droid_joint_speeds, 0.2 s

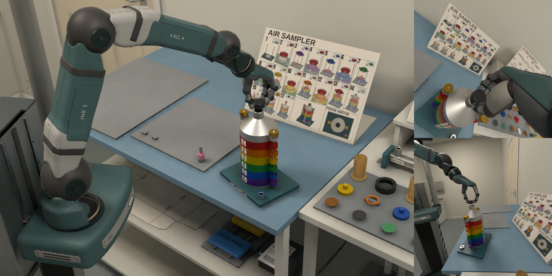R joints -48 14 104 25 0, 427 429 280, 0 0 -100, 67 74 0, 28, tips 16 25 124, 24 68 125, 6 68 125. Torso joints 670. Base. Camera 658 -908 1085, -23 80 -56, 97 24 -6

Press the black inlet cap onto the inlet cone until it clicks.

[-0.01, 0.01, 0.02, -0.03, 0.01, 0.86, 0.000, 0.000, 0.000, 0.000, 0.000, 0.000, 0.000, 0.000, 0.000, 0.000, 0.000, 0.000, 0.00]
